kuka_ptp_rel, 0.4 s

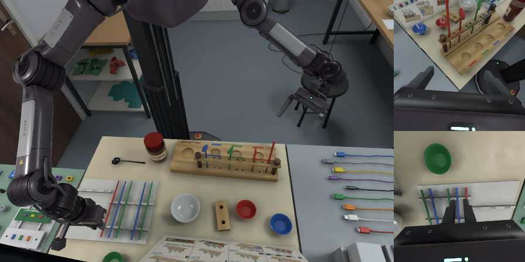R joints -35 53 30 59 -66 -17 94, 177 -653 95, 1 4 -100, -85 -52 -3, 16. L joints 41 -15 38 31 -47 -87 -78, 542 -9 157, -24 -66 -71, -94 34 0, 110. Torso joints 945. Base. Camera 623 -641 831, -41 49 -77, 82 56 -9

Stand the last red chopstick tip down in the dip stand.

R: PTP_REL {A1 10.96, A2 1.54, A3 -9.25, A4 -13.81, A5 0.72, A6 1.18, A7 -5.33}
L: PTP_REL {A1 -0.09, A2 -0.04, A3 0.08, A4 0.18, A5 -0.16, A6 -0.09, A7 0.07}
